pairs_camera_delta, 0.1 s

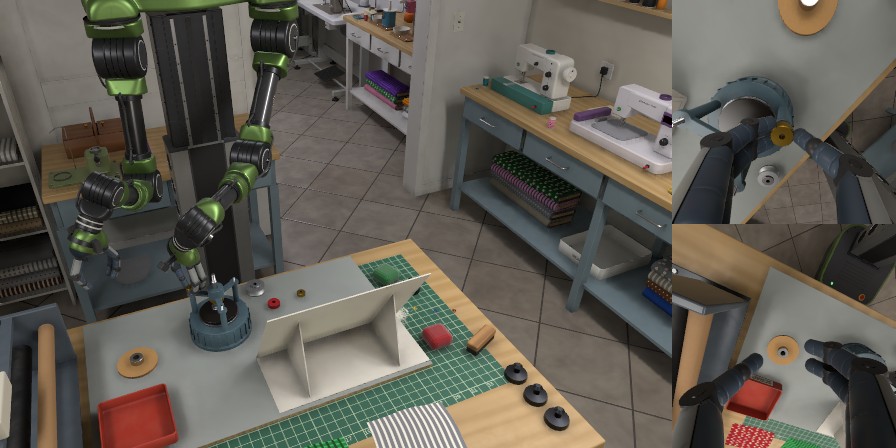R -595 137 1403, 0 83 56, 60 -45 66, 45, tips 0 -32 145, 12 30 146, -12 30 146. L -393 167 1505, 0 84 55, -81 -32 49, 18, tips 0 18 145, 12 -17 147, -12 -17 147. Base. Camera 1971, 0 -83 -55

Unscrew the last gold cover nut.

R: position x=+0 y=+0 z=+0 grip=+1 thumb thumb_x=+0 thumb_y=+0 thumb_z=+0 index index_x=+0 index_y=+0 index_z=+0 middle middle_x=+0 middle_y=+0 middle_z=+0 | L: position x=+1 y=+0 z=+0 rotation rx=+0.0 ry=-0.1 rz=+0.0 grip=-16 thumb thumb_x=+0 thumb_y=-7 thumb_z=-2 index index_x=+0 index_y=+8 index_z=-3 middle middle_x=+0 middle_y=+7 middle_z=-3 | base forward=+0 left=+0 turn_left=+0.0
